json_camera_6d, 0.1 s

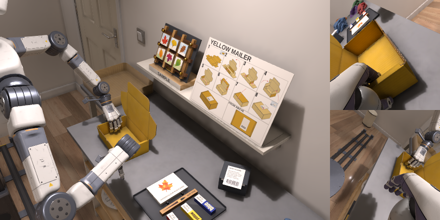R -198 244 1283, 1 82 58, -51 -49 71, 86, tips 15 -4 124, 21 97 125, 5 98 126, -13 98 121, -27 96 107. L -291 103 1680, 1 81 59, -55 -48 68, 6, tips 16 -38 123, 21 -59 125, 4 -59 125, -12 -60 121, -28 -59 109. Base. Camera 1899, -1 -81 -58
{"right": {"position": [-0.198, 0.244, 1.283], "rotation": [-0.861, 0.299, -0.411, -0.508, -0.492, 0.707], "gripper": 0.086, "thumb": [0.015, -0.004, 0.124], "index": [0.021, 0.097, 0.125], "middle": [0.005, 0.098, 0.126], "ring": [-0.013, 0.098, 0.121], "little": [-0.027, 0.096, 0.107]}, "left": {"position": [-0.291, 0.103, 1.680], "rotation": [-0.836, 0.327, -0.441, -0.549, -0.485, 0.681], "gripper": 0.006, "thumb": [0.016, -0.038, 0.123], "index": [0.021, -0.059, 0.125], "middle": [0.004, -0.059, 0.125], "ring": [-0.012, -0.060, 0.121], "little": [-0.028, -0.059, 0.109]}, "base": [0.000, 0.000, 0.000]}

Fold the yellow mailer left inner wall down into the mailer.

{"right": {"position": [-0.198, 0.244, 1.283], "rotation": [-0.861, 0.298, -0.411, -0.508, -0.492, 0.707], "gripper": 0.086, "thumb": [0.015, -0.004, 0.124], "index": [0.021, 0.097, 0.125], "middle": [0.005, 0.098, 0.126], "ring": [-0.013, 0.098, 0.121], "little": [-0.028, 0.099, 0.105]}, "left": {"position": [-0.292, 0.103, 1.679], "rotation": [-0.835, 0.328, -0.441, -0.550, -0.485, 0.680], "gripper": 0.000, "thumb": [0.016, -0.041, 0.123], "index": [0.021, -0.057, 0.125], "middle": [0.004, -0.057, 0.124], "ring": [-0.012, -0.060, 0.121], "little": [-0.027, -0.059, 0.109]}, "base": [0.000, 0.000, 0.000]}
